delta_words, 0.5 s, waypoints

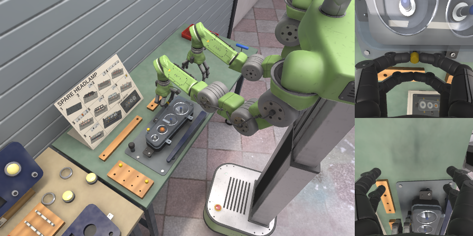R 100 961 1055, -1 100 -1, 83 0 -56, 114, tips 19 -65 147, 18 65 147, -18 65 147, -18 -65 146. L -60 1023 893, 0 100 0, -52 0 -85, 10, tips 19 14 131, 18 -12 131, -18 -6 129, -18 6 130. Base. Camera 1094, 0 79 61, 100 0 0

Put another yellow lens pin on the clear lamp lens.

R right 0 tipright 1 open 1t500499500i500500500m500500500r500500500 L right 1 down 20 near 1 tipaway 0 close 10t500493497i500512493m500508496r500491495 B500500500
